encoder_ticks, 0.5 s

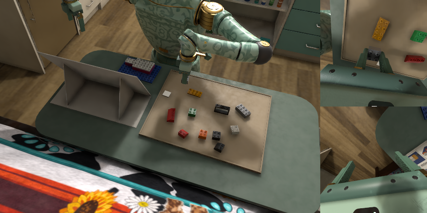R joints 139 74 -90 124 -120 134 -157, 455 -332 183, 0 0 -100, 35 94 0, 110. L joints 113 67 -81 138 137 -120 37, 429 258 83, -1 1 -100, 97 26 0, 30. Torso joints 91. Base. Camera 1272 590 957, -56 -31 -77, -50 87 2
3625,2888,1022,3456,679,3574,262,110,3332,2808,1132,3616,3609,688,2469,30,91,0,0,2048

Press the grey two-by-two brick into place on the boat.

3625,2889,1023,3456,680,3574,262,110,3381,2504,1080,3615,3587,747,2691,0,91,0,0,2048
